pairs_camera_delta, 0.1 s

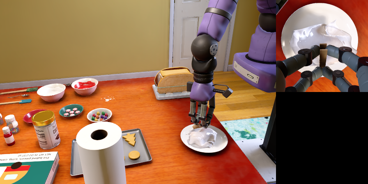R 216 99 765, 9 91 40, -61 37 -71, 5, tips 18 -9 146, 18 13 146, -18 6 148, -18 -5 147. Camera 527, -4 -89 -46

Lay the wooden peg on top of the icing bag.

position x=-1 y=-2 z=-4 rotation rx=+3.4 ry=-8.8 rz=+1.6 grip=-5 thumb thumb_x=+0 thumb_y=+6 thumb_z=-3 index index_x=+0 index_y=-8 index_z=-3 middle middle_x=+0 middle_y=-10 middle_z=-4 ring ring_x=+0 ring_y=+10 ring_z=-4
